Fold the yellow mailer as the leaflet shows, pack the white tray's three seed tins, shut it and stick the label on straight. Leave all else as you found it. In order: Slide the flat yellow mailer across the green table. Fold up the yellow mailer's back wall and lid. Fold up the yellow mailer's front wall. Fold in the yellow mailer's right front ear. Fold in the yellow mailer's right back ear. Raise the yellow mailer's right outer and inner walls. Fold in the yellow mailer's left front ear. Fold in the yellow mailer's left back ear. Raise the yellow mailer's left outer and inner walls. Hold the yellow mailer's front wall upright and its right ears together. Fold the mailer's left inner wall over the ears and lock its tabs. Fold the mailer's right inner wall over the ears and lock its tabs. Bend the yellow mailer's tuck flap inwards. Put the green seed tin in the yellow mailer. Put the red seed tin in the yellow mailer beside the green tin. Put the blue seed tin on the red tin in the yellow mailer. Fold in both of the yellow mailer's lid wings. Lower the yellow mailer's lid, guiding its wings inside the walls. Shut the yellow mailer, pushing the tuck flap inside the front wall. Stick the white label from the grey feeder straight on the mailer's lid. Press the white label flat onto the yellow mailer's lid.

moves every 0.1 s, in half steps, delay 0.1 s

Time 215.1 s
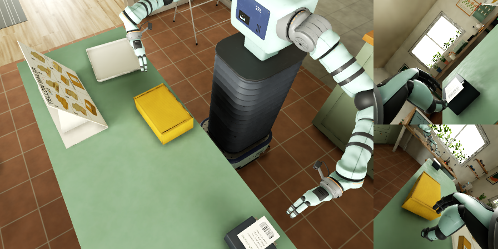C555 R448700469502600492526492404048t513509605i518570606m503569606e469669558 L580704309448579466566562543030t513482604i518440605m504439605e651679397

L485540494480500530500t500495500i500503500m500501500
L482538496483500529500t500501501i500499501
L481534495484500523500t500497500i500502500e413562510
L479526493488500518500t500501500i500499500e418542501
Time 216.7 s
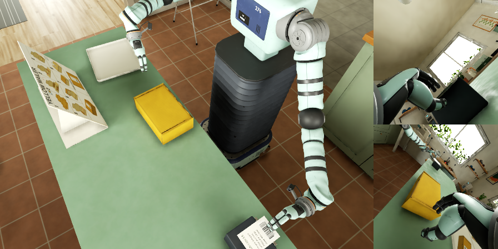C555 R448700469502600492526492404048t513509605i518570606m503569606e469669559 L566718302427550454542587527023t513478604i518443605m504442605e615699396

Lt500496500i500505500m500504500
Li500505500m500504500
Lt500496500i500505500m500504500
Lt500496500i500505500m500504500
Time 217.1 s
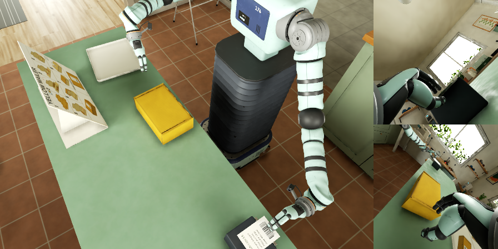C555 R448700469502600492526492404048t513509605i518570606m503569606e469669559 L566718302427550454542587527013t513474604i518449605m504447605e615699396

Lt500496500i500505500m500504500
Lt500496500i500505500m500504500
Lt500496500i500506500m500504500
Lt500496500m500504500
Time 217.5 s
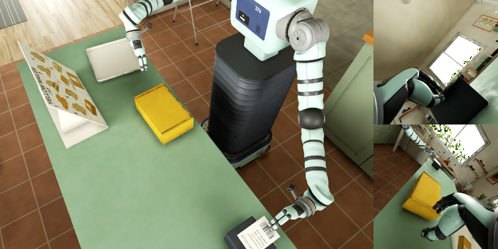C555 R448700469502600492526492404048t513509605i518570606m503569606e469669559 L566718302427550454542587527004t513470604i518454606m504452605e616699396

Lt500495500i500501499m500504500
Lt500494500m500505500
Lt500496499i500505499m500500499
Lt501491496i499509497m500501498
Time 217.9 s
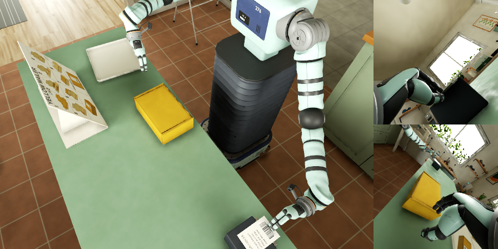C555 R448700469502600492526491404048t513509605i518570606m503569606e469669559 L566718302427550454542587527001t513469606i518455605m504455606e616699396

Lt501486494i499512496m500503498
hold
Lm500502499
L501492502497500503500
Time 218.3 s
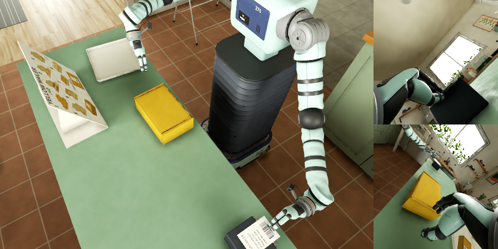C555 R448700469502600492526491404048t513509605i518570606m503569606e469669559 L566718302427550454542587527000t513468605i518458606m503456604e616699396

L503484503493500511500
L505476505490500514500e479504501
L505468505490500514500e480506506
L506462508493500513500
